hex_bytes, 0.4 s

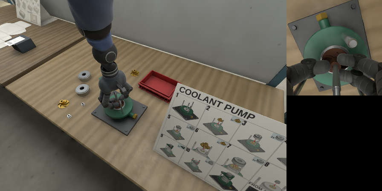R -127 513 388, 0 100 1, -80 0 -59, 9, tips 0 -18 158, 15 14 160, -15 13 160. Base. Camera 590, -1 77 64, 100 2 0

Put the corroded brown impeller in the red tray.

801801732800800800FFF800810801800800800800800800800800800
